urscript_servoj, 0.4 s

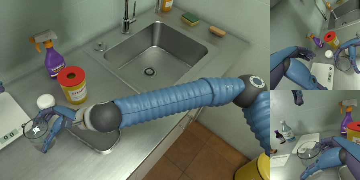R joints 102 -6 -86 102 -128 43 -64, 441 522 82, -41 70 -58, 87 50 -1, 75, tips 15 -4 144, 22 86 142, 6 86 142, -11 84 137. L joints -43 84 101 121 96 -100 25, 425 594 255, 0 0 -100, -100 0 0, 116, tips 15 27 139, 23 -111 142, 6 -111 142, -11 -112 137. Torso joints 222. Camera 165 274 671, 62 -7 -78, -3 -100 6
servoj([1.7832, -0.1063, -1.5002, 1.7769, -2.2405, 0.7467, -1.1232]) # right
rq_move(91) # right
set_thumb([0.015, -0.004, 0.144]) # right
set_index([0.022, 0.086, 0.142]) # right
set_middle([0.006, 0.086, 0.142]) # right
set_ring([-0.011, 0.084, 0.137]) # right
servoj([-0.7528, 1.4600, 1.7703, 2.1116, 1.6740, -1.7492, 0.4366]) # left
rq_move(0) # left
set_thumb([0.015, 0.027, 0.139]) # left
set_index([0.023, -0.111, 0.142]) # left
set_middle([0.006, -0.111, 0.142]) # left
set_ring([-0.011, -0.112, 0.137]) # left
set_torso([0.222])

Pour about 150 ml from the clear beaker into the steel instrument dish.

servoj([1.8651, -0.1018, -1.5273, 1.7727, -2.2016, 0.7032, -1.0816]) # right
rq_move(124) # right
set_thumb([0.016, 0.024, 0.148]) # right
set_index([0.021, 0.065, 0.139]) # right
set_middle([0.006, 0.074, 0.140]) # right
set_ring([-0.010, 0.079, 0.136]) # right
servoj([-0.7520, 1.4612, 1.7714, 2.1104, 1.6744, -1.7505, 0.4367]) # left
set_torso([0.221])
